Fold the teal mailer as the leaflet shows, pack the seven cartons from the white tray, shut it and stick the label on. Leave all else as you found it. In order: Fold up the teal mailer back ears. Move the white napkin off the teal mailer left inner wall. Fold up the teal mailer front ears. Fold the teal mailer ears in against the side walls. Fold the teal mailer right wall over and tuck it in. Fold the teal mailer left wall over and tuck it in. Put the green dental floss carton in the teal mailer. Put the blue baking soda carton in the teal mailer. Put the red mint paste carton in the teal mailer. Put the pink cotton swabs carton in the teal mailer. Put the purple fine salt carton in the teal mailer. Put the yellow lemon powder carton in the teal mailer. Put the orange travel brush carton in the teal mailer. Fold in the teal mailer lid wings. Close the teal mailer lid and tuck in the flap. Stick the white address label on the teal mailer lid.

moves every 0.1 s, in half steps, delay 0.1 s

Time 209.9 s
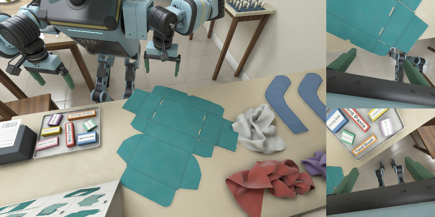C554 R398616365500600500401500515110e333589395 L498616386500600499401500515110e551573442

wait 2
R500502500 L500502500
Re498496501 Le502496499
hold
Re498492504 Le503488501
Re498492504 Le503486501
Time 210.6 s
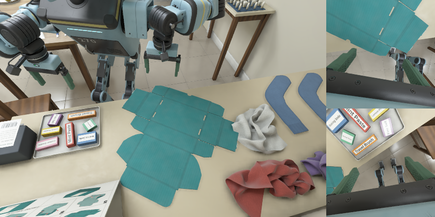C554 R398616365500600500401500515110e333588396 L499616386500600499401500515110e551573442

Re498486504 Le503484501
Re496488505 Le502486499
Re496486505 L500502500e503482498
Re497484506 Le504480500
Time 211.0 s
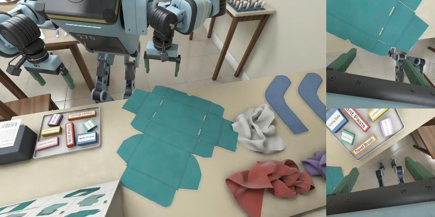C554 R398616365500600500401500515110e332586396 L499616386500600499401500515110e552569442

Re497484506 Le502478499
R500504500e497484506 Le502476499
Re497480506 L498500501e502474499
Re497478506 Le502472499
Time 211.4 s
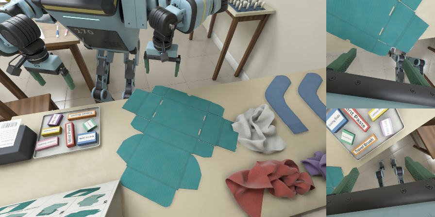C554 R398616365500600500401500515110e332582398 L499616386500600500401500515110e552564442

Re497482506 Le502472499
Re498480508 L500500500e502470499
Re498478508 Le501466497
Re498476508 Le499460498
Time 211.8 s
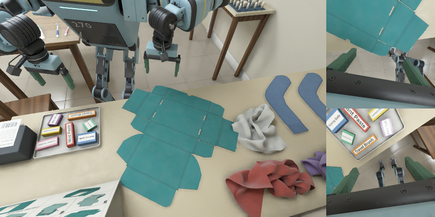C554 R398616365500600500401500515110e331578399 L498616386500600499401500515110e553558441

Re499480507 Le498462497
Re500480509 L501500502e498464497
Re501476511 Le497456495
Re502474512 Le495448491
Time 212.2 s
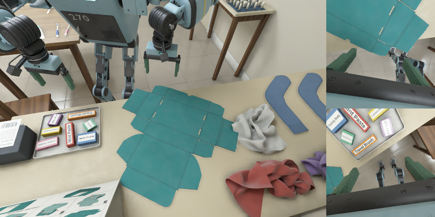C554 R398616365500600500401500515110e331573401 L499617386500600500401500515110e552550440

Re503472514 Le491442489
Re503470514 L498498501e490440487
R501500502e506470515 Le489444485
Re506472515 Le489448485
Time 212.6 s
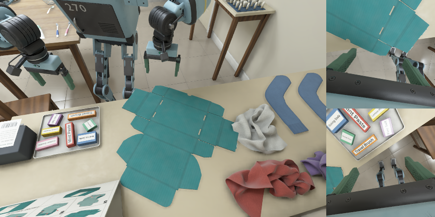C554 R398616365500600500401500515110e332567404 L498616386500600499401500515110e551537438

Re508476514 Le490456487
R500500500e506482510 L501500502e492468491
Re505484509 Le494474494
R500498500 L500496500e495480496
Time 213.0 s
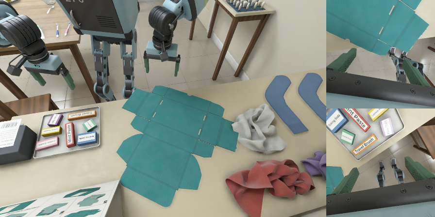C554 R398616365500600500401500515110e333561407 L498616386500600499401500515110e548528435

R499494498 Le496484498
hold
hold
hold
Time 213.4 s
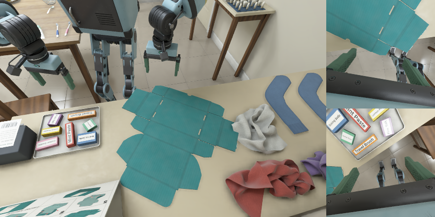C554 R398616365500600501401500515110e334560408 L498616386500600499401500516110e547524434

hold
hold
hold
E492501
E470504
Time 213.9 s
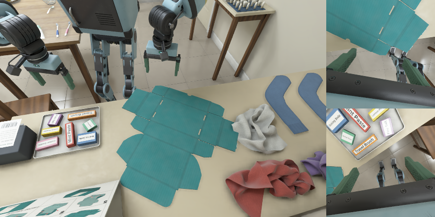C554 R398616365500600500401500515110e334560408 L498616386500600499401500516110e547525434

E438508
E405513
E377516
E359519
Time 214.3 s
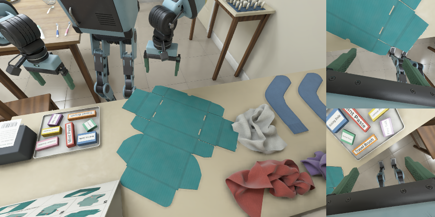C554 R398616365500600500401500515110e334560408 L498616386500600499401500516110e547525434

E351520
E356519
E372517
E398514
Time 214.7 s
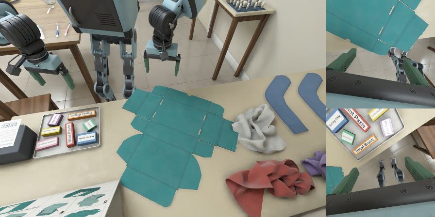C554 R398616365500600500401500515110e334560408 L498616386500600499401500516110e547525434

E433509
hold
hold
hold
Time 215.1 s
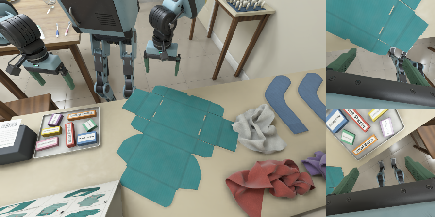C554 R398616365500600500401500515110e334560408 L498616386500600499401500516110e547525434

hold
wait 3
B501501501
B503505505
B507510510
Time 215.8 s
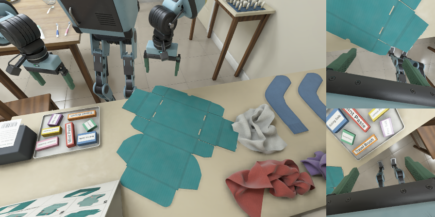C554 R398616365500600500401500515110e334560407 L498616386500600499401500515110e547525434

B510516515
B513521519
B516525523
R502500500 B518528526
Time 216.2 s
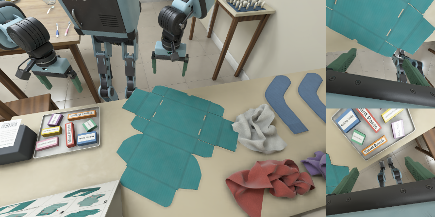C554 R408616360500600500401500511110e343560399 L508616385500600499401500511110e555525435

B520531529
B521534532
B523536534
B523537535
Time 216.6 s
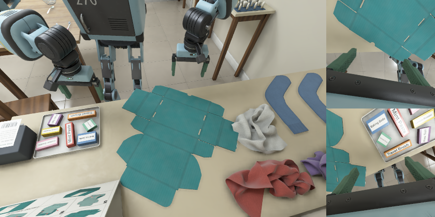C554 R432616349500600500400500502110e363560383 L529616383500600499400500503110e571525437

B523538535
B523538535
B523537534
B522535533
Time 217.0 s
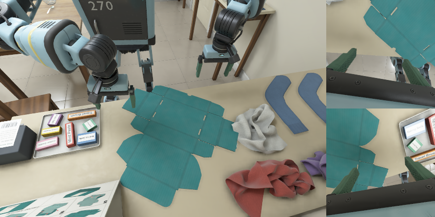C554 R461616340500600500400500492110e390560366 L554616384500600499400500492110e591525442

L500500500 B520532531
B518529527
B516525524
B514521520
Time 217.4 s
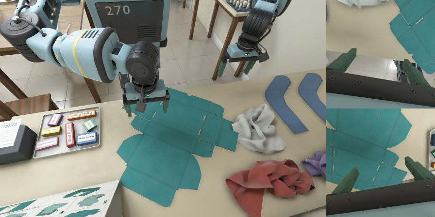C554 R488616334500600500402500483110e414560354 L577616387500600499401500483110e607525448

B511517516
B508512511
B505507507
hold
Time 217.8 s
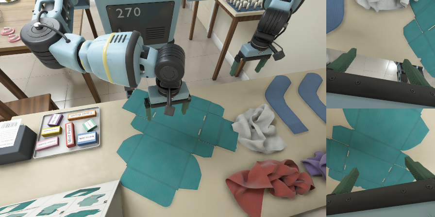C554 R503616332500600500403500478110e428560348 L589616389500600499402500478110e616525451

hold
hold
hold
hold
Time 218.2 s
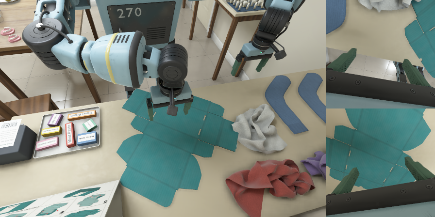C554 R504616332500600500403500477110e429560348 L589616389501600499403500477110e617525452

hold
hold
R501500502502502499500
R506502508505506497500
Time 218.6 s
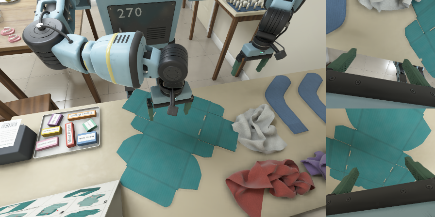C554 R504616332500600500403500477110e429560348 L589616389500600499403500477110e617525452

R509504513505508495500
R512502517508512492500e496502499
R515502522511516490500e494500499
R521502526515518489500e496504501
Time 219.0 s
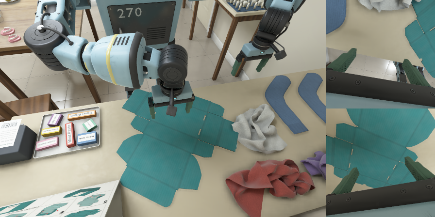C554 R506617334504600505401505483110e428561348 L589616389500600499403500477110e617525452

R524502530517522488500e496508501
R527500533520526486500e494510501
R528498538524528485500e492512500
R531494542528532486500e492512500
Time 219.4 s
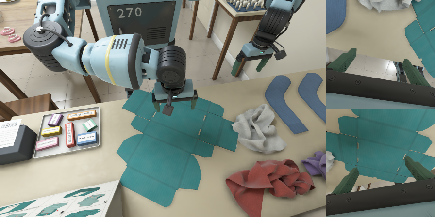C554 R511617341515598515401515501110e428562348 L589616389500600499403500477110e617525452

R532490545532536485500e491512502
R536486546536538486500e491514502
R538480546540540487500e491514502
R538478546544544490500e489518502
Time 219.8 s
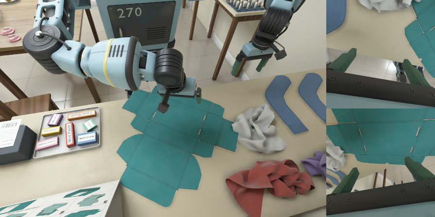C554 R518614350531590531407521531110e426564348 L589616389500600499403500477110e617524452

R539468542547546491500e489516504
R539462542555548493500e489518504
R540456538561548494500e487518503
R538452532564548497500e487520503
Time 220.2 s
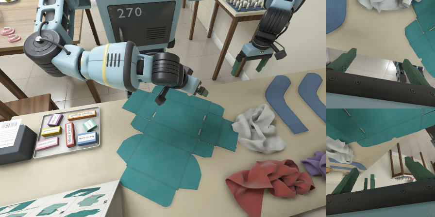C554 R527608359550573547426509566110e424568349 L589616389500600499403500477110e617524452

R537446525570550500500e486520505
R535442519575550504500e486522505
R533440510579548507500e486522505
R529440499584546508500e486524507
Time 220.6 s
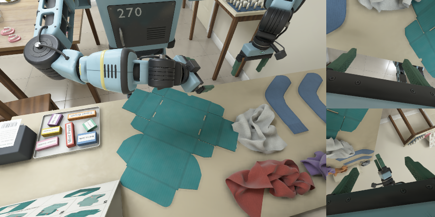C554 R535597365570546555455469584110e421572349 L589616389500600499403500477110e617525452

R526438488590544509500e486522507
R522444478594542510500e484522506
R518448469598540511500
R514454460602536512500
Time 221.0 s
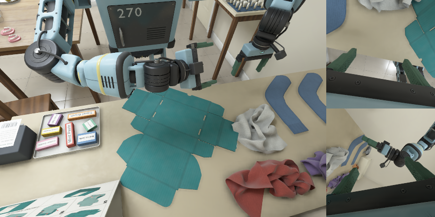C554 R541584363586515549484418555110e418576351 L589616389500600499403500477110e617525452

R510460449604536513500
R508464434608538512500
R504472423611538510500
R497490417613538509500
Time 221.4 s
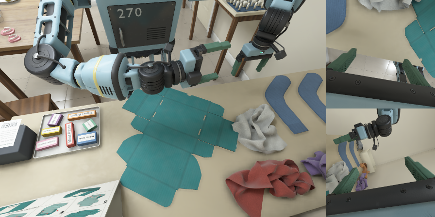C554 R543575352597493525498402481110e414580352 L589616389500600499403500477110e617525452

R489506417616538507500
R481524424614536507500
R476540430614536507500
R469554439612536506500e484512508
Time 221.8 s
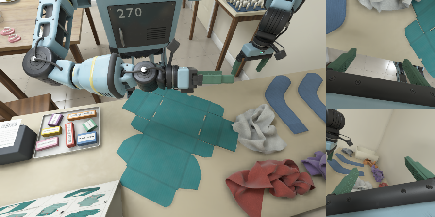C554 R541576334599493489487450415110e411583353 L589616389500600499403500477110e617525452

R466566453610536506500e484508506
R461576464605538507500e485508505
R459576476590538511500e485504503
R454568487572536515500e488498499
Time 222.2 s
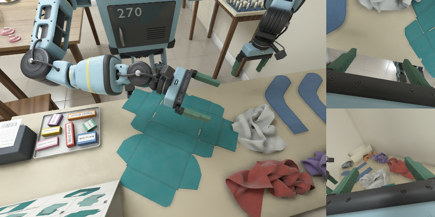C554 R533590323592517465461526411110e407586355 L589616389500600499403500477110e617525452

R451564497565534520500e488494499
R447566506561534521500e490494498
R445562516556532522500e490494498
R441560523554532523500e490496498
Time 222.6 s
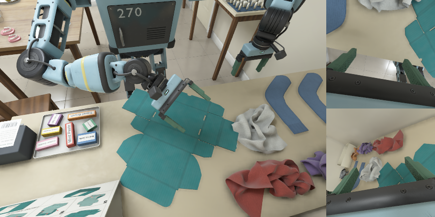C554 R523604323577548458437557448110e404585355 L589616389500600499403500477110e617525452

R440552529550530524500e490494498
R439548533545528525500e492494500
R440542537541528524500e492494500
R439536539537526525500e492494498
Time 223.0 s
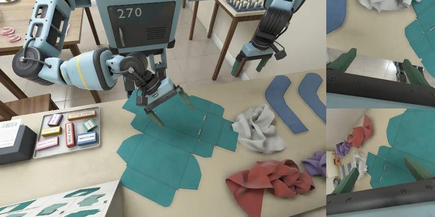C554 R509616329558574466419557487110e402584355 L589616389500600499403500477110e617525452

R439532541533524526500e492496498
R441524539529522525500e494496499
R444518538525520524500e494496499
R448514535523518524500e494496499
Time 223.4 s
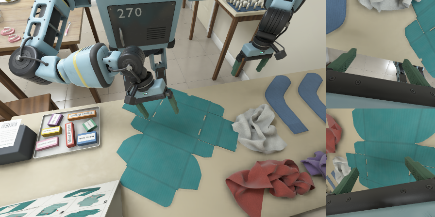C554 R496623338537590478410541516110e400584355 L589616389500600499403500477110e617525452

R451510532520514521500
R456506529516512520500
R460506528514512518500
R466502523513510515500
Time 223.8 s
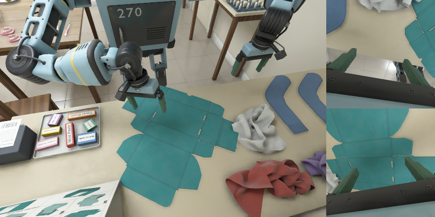C554 R485625345520597489408523532110e399583355 L589616389500600499403500477110e617525452

R469500517509508514500
R476500515507506512500
R483500512506504510500
R488500507505504505500
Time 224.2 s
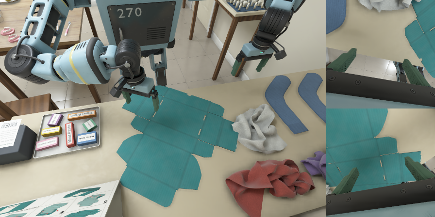C554 R479625350509599495409510539110e398583355 L589616389500600499403500477110e617525452

R493500502501502502500
hold
hold
R500500500 L497500495500502500500
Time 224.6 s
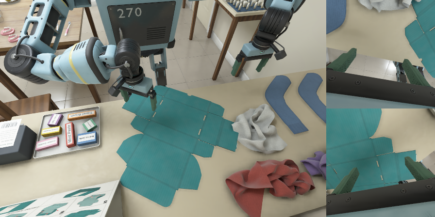C554 R477625351507600497409507541110e398583355 L589616389500600499403500477110e617525452

L476504463500510500500
L451510429501518502500
L437512411501524502500
L436512408499526504500
